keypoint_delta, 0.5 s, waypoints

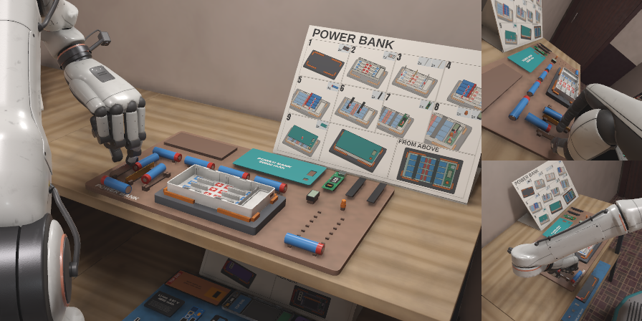R -212 476 1015, 6 100 -4, 82 -8 -56, 2, tips 21 49 177, 22 84 178, 9 62 105, -14 57 94, -30 56 85. Camera 527, 2 43 90, 100 -4 0

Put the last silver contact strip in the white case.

R500515500t500500500i500500500m500500500r500500500l500500500
